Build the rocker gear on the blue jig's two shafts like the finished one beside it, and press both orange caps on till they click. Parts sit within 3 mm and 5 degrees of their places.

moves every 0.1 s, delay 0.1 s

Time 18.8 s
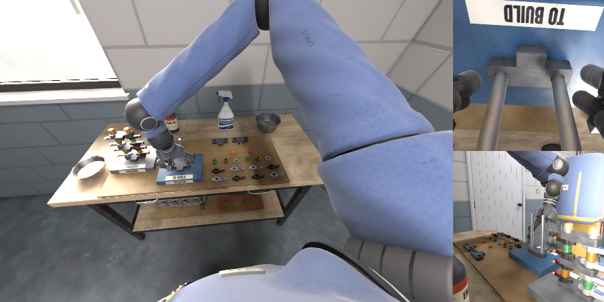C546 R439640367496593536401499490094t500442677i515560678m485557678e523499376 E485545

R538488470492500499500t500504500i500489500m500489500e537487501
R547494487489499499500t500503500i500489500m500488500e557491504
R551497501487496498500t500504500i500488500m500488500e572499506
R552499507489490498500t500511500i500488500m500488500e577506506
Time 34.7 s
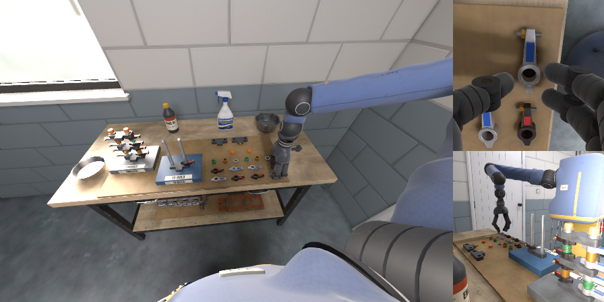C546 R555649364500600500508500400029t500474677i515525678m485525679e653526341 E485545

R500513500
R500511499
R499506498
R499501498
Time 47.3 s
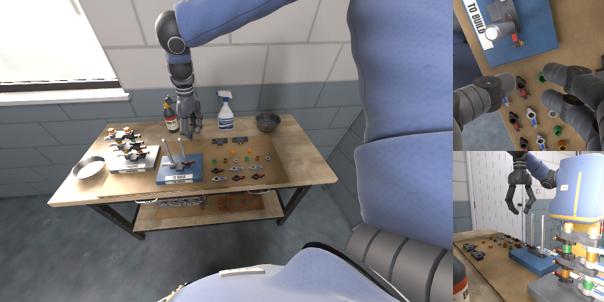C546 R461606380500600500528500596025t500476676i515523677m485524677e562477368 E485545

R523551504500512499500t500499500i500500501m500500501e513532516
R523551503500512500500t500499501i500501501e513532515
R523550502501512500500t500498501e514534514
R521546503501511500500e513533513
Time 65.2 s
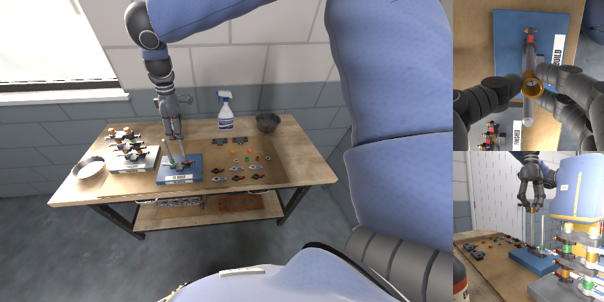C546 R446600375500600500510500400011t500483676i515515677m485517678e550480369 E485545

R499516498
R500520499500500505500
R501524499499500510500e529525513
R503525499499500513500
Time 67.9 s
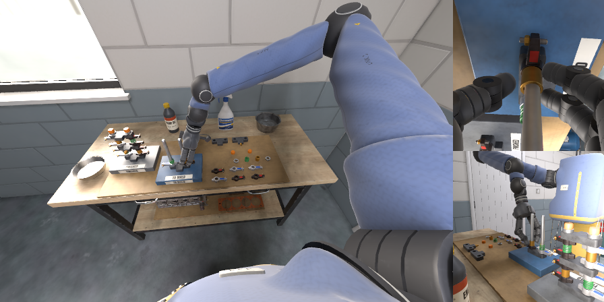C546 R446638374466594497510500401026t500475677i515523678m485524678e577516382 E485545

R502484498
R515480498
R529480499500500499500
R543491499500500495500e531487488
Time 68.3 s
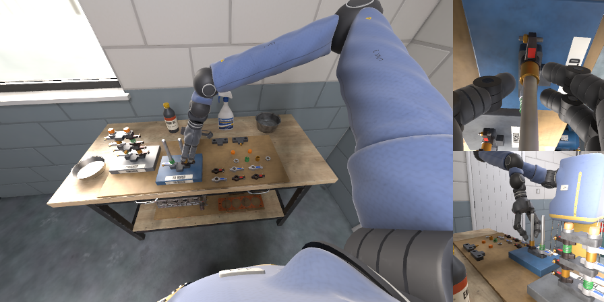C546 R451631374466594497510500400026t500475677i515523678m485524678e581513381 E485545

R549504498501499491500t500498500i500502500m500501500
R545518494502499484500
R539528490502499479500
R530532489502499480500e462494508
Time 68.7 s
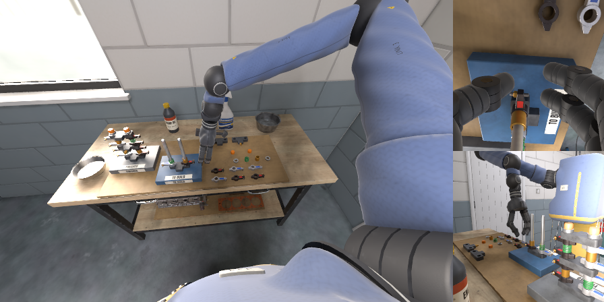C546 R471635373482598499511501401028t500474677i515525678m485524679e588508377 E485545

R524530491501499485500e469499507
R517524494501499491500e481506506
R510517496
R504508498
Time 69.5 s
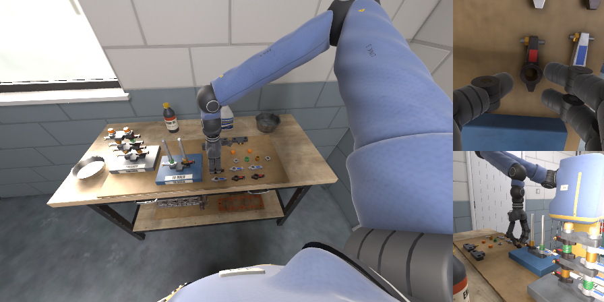C546 R482648370500600500512500401029t500473677i515525678m485525679e576509380 E485545

R500505499500501500500
R500511499500502500500
R500514499500502500500
R500512499
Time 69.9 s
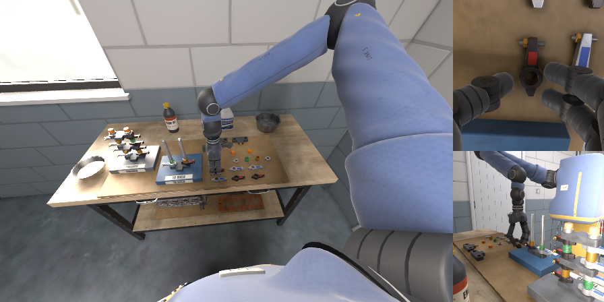C546 R482652370500600500511500401029t500473677i515525678m485525679e575511381 E485545

R499506498
R499501498
hold
Rt500504500i500496500m500495500
Rt500505500i500495500m500494500
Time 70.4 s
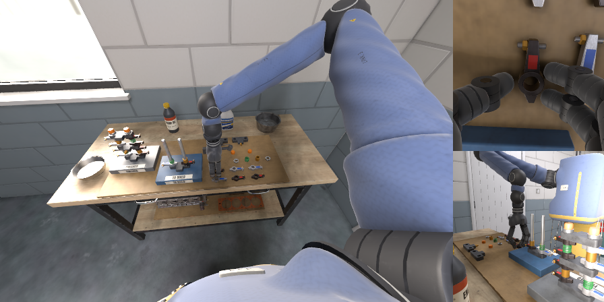C546 R482655370500600500510500401029t500473677i515525678m485524678e575514382 E485545

Rt500505500i500495500
Rt500505500i500495500m500496500
Rt500504499i500497499m500496499
Rt500508497i500494498m500494498
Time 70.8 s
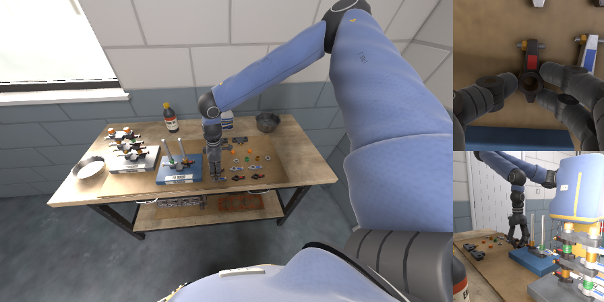C546 R482655370500600500510500401020t500478677i515520678m485519679e575513382 E485545

Rt500511495i500491496m500491496
hold
Rt500511496i500491497m500491497
hold
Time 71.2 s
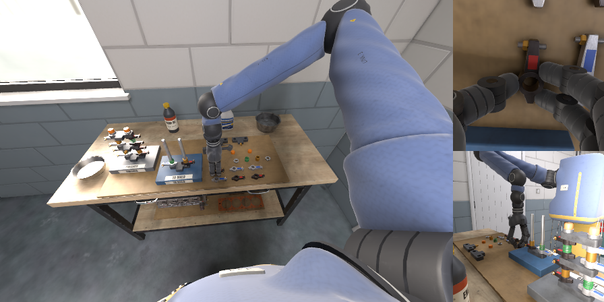C546 R482655370500600500510500401016t500479676i515519678m485517677e575514382 E485545

hold
R499491499
R499482499
R497469498e505480493
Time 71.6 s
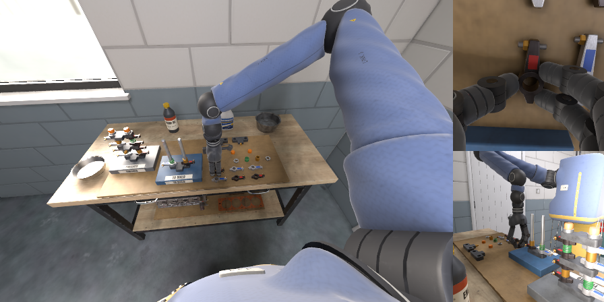C546 R482654370500600500510500401016t500480676i515519678m485517678e575513382 E485545

R494458498e503472490
R486450498e498469489
R480448498e492469489
R476447498500499499500e488469489
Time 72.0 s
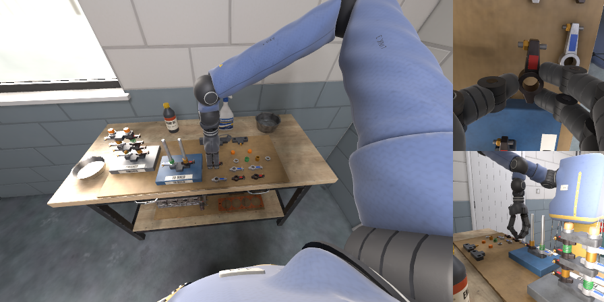C546 R479637370500600500510500401016t500480676i515519678m485517678e575501378 E485545

R474447498e487470489
R474448498e487472488
R473449497500499500500e485473488
R467453497e479475489
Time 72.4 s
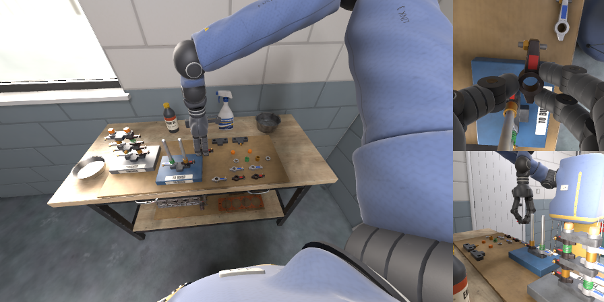C546 R469615370500600500511500401016t500480676i515519678m485517678e570487372 E485545

R461459497e471479491
R457471497e465487495
R459483497500499500500e465493498
R469492497e473498499
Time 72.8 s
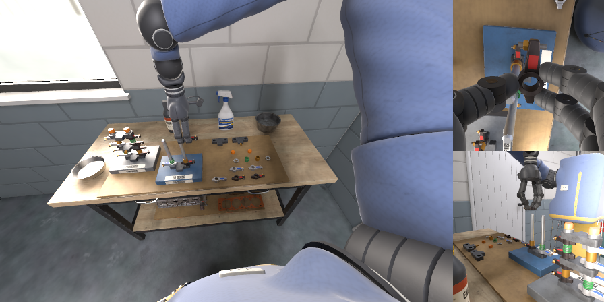C546 R453598369500600500512500401016t500480676i515519678m485517678e557478368 E485545

R480496498
R491498498
R497498498
hold
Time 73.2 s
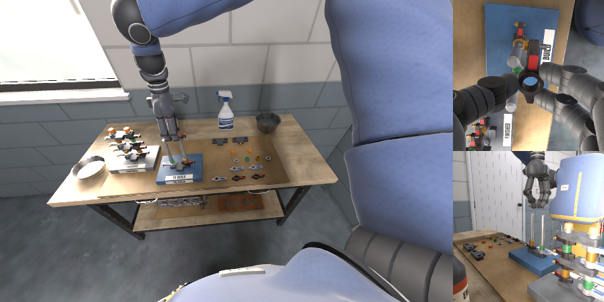C546 R444596368500600500513500401016t500480676i515519678m485517678e549476367 E485545

hold
R501502505500499500500
R503505510
R504508512500499500500
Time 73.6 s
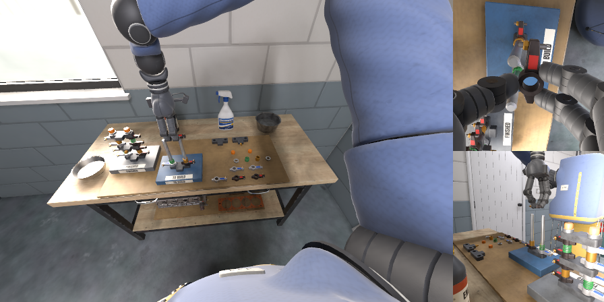C546 R444596369500600500513500401016t500480676i515519678m485517678e549477368 E485545

R503509511500498500500
R501509506
R500509501
R499510498
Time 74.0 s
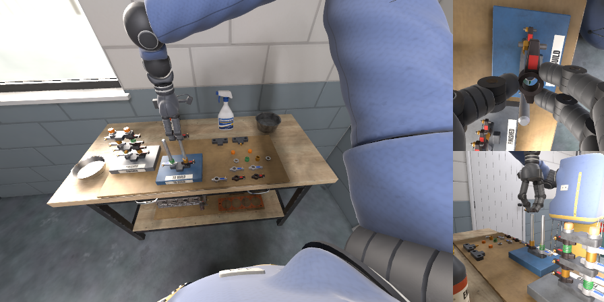C546 R445600374500600500515500401016t500480676i515519678m485517678e550480369 E485545

R499512498
R500519499e496511506
R500525499e495514508
R499529499e494518510
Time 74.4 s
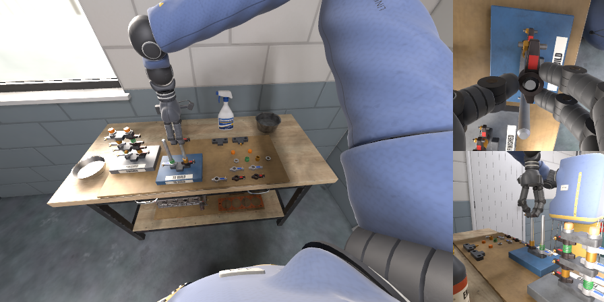C546 R445607374500600500515500401016t500480676i515519678m485517678e549483372 E485545

R499531499
R499531498
R500530498
R500527499
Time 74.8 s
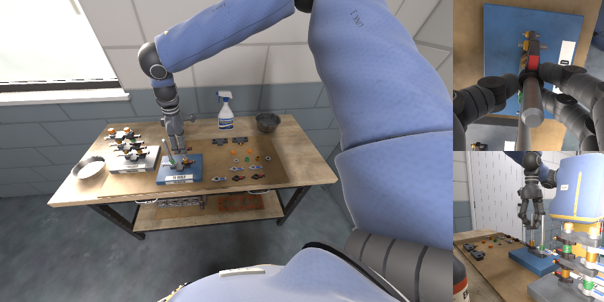C546 R445621374500600500515500401016t500480676i515519678m485517678e546492376 E485545

R500523499
R499516498e496510504
R499511498t500508497i500492497m500494498
Rt500503499i500497499m500498499
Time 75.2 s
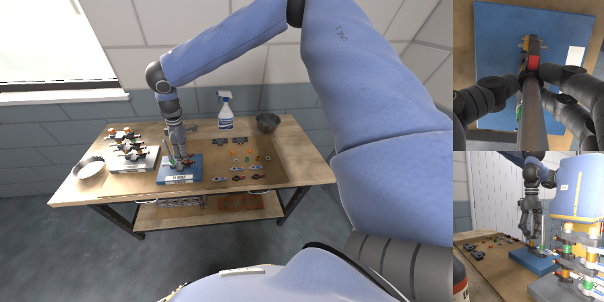C546 R445632374500600500515500401016t500480676i515519678m485517678e544498378 E485545

R500500499t500499500i500501500m500501500
Rt500498500i500502500m500502500
Rt500497500i500503500m500503500
Rt500496500i500504500m500504500
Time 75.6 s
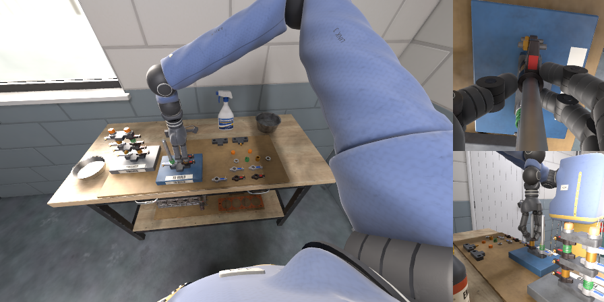C546 R446633374500600500515500401019t500478676i515521678m485518678e544499379 E485545

hold
Ri500503500m500505500
hold
Rt500499500
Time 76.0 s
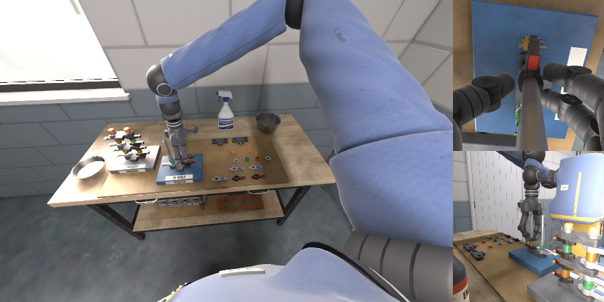C546 R446633374500600500515500401027t500474676i515524678m485523678e544499379 E485545

hold
hold
R499490498
R502482498
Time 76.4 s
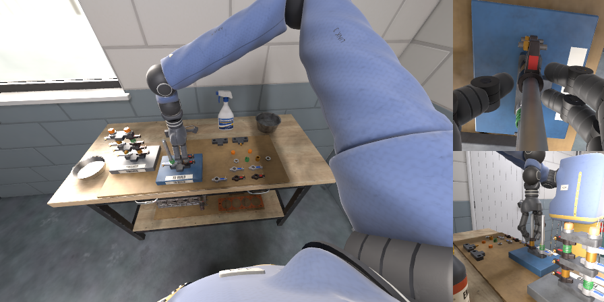C546 R446633374500600500515500401030t500473676i515525678m485525678e544499379 E485545

R517478499
R535481500
R550489502e550492495
R558499503500501499500e554498495
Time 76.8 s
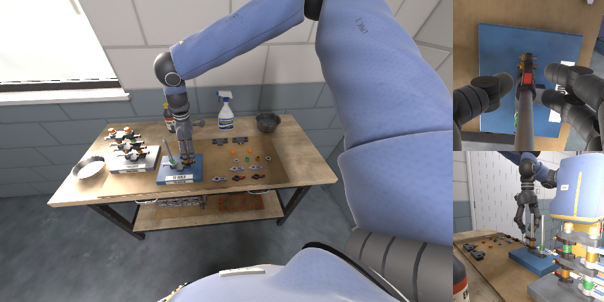C546 R456625375500600500515500401030t500473676i515525678m485525678e554494377 E485545

R559507501e555505496
R558512499500502499500e555510496
R558514498e555512494
R558515498500502499500e556513491
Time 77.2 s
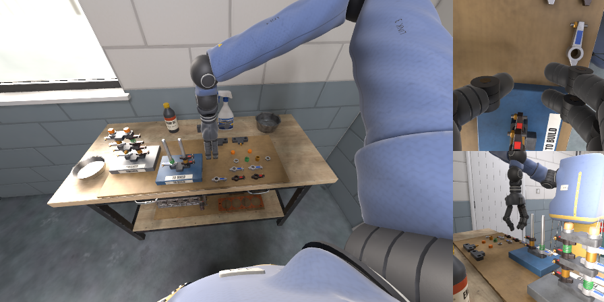C546 R482628375500600500513501401030t500473676i515525678m485525678e577495374 E485545

R559514498e557514488
R559514498500502499500e557514485
R559514499e557515482
R557515499500502499500e556521481
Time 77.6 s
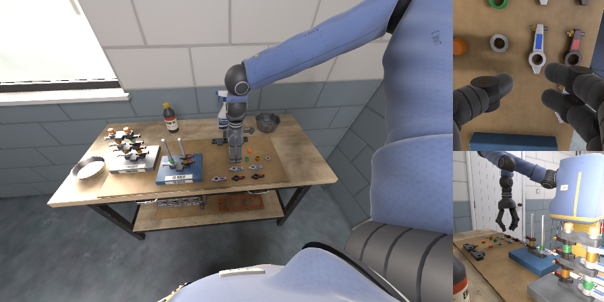C546 R508635375500600500511500401030t500473676i515525678m485525678e602500369 E485545

R549520499e554536485
R540525499500502499500e543539489
R526524499e525527494
R512517499e511514498
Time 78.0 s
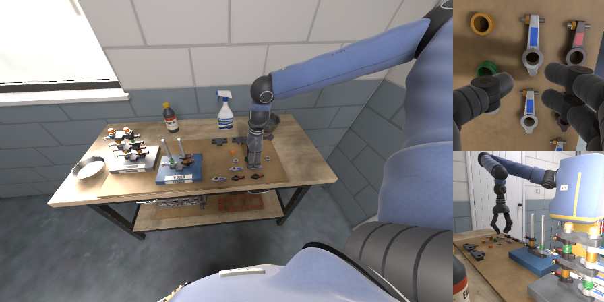C546 R528645376500600500508500400030t500473676i515525678m485525678e624513362 E485545

R503508499e506506499
hold
hold
hold
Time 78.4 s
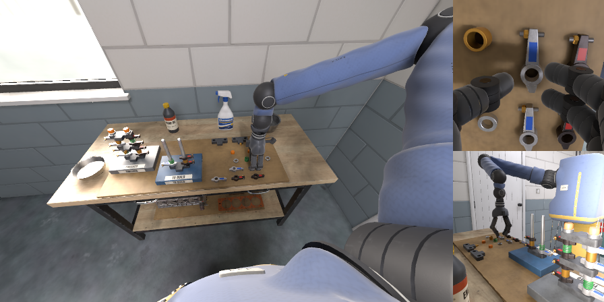C546 R530648376500600500508500400030t500473676i515525678m485525678e627516362 E485545

R500505498500498500500
R499511498500497500500
R499514499500498500500
R499512499e503518503
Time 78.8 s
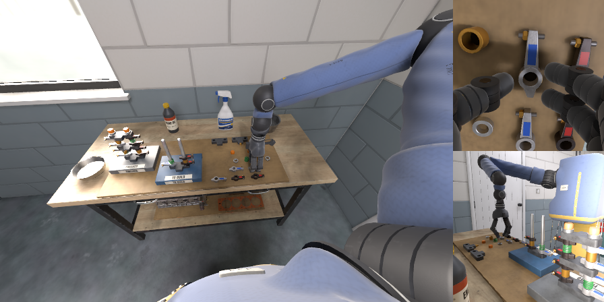C546 R530652375500600500511500401030t500473676i515525678m485525678e626518363 E485545

R500506498
R500501498
hold
R499499499t500504499i500497499m500497499
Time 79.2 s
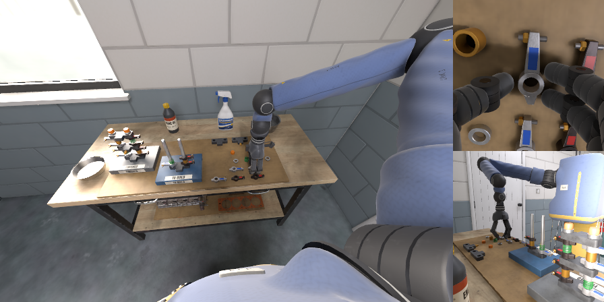C546 R530655375500600500511500401030t500473676i515525678m485525678e626522363 E485545

Rt500508498i500494499m500494499
Rt500511497i500491498m500491498
Rt500509497i500492498m500492498
Rt500507498i500493498m500493498
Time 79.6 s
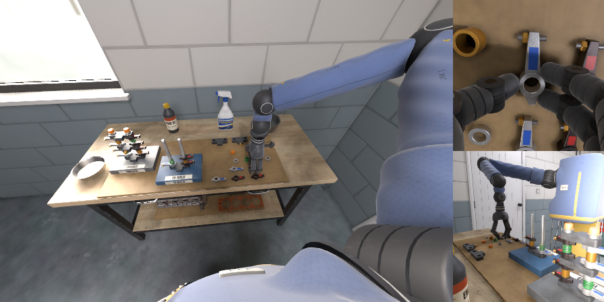C546 R530655375500600500511500401018t500480675i515521677m485520677e626522363 E485545

Rt500507498i500493498
hold
Rt500506498i500495499m500496499
Rt500502500i500498500m500499500
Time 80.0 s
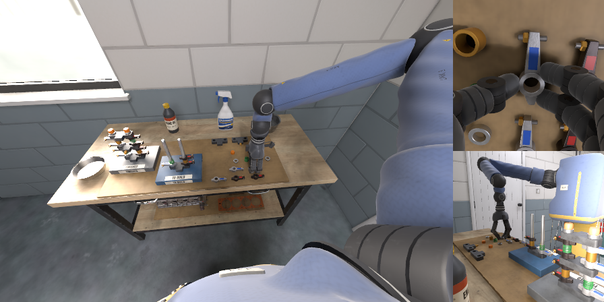C546 R530655375500600500511500401017t500480675i515520677m485519677e627522363 E485545

Rt500499500i500501500m500501500
Rt500498500i500502500m500502500
hold
hold
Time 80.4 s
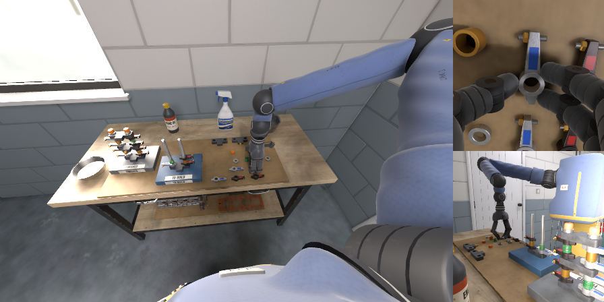C546 R530655375500600500511500401021t500478675i515522677m485521677e627522363 E485545

R499498499
R499493499m500501500
R499487499t500498500i500501500m500502500
R499484498t500497501i500502500m500503500
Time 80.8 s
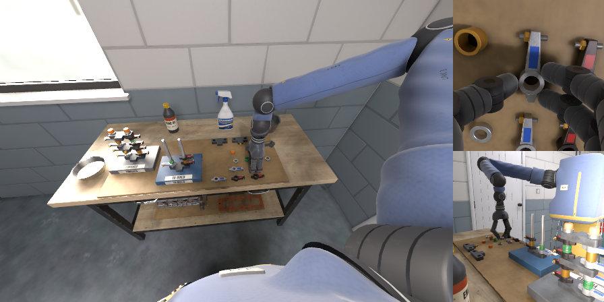C546 R530653375500600500511500401022t500478675i515522677m485521677e627522363 E485545

R499485498m500503501
R500490499t500498501i500502501
Rt500498501
R499499499
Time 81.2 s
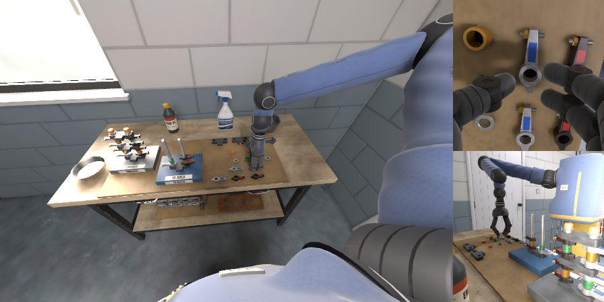C546 R530649375500600500511500401027t500475676i515525678m485525678e628519362 E485545

hold
R498498498
R492497496
R483495493
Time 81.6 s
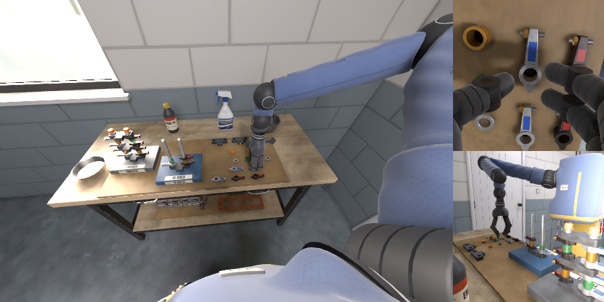C546 R530649375500600500511500401029t500474677i515525678m485525678e628519362 E485545

R470493488e474492514
R459491483500501500500e463488518
R451489480
R447488479500501500500
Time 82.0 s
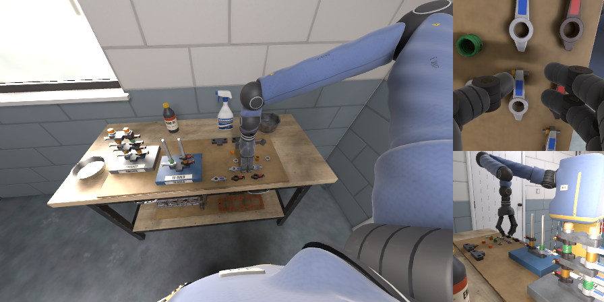C546 R516646370500600500510500400029t500474677i515525678m485525678e616515368 E485545

R446488478e447491520
R447491478e447490517
R452500480500501501500
R460511484
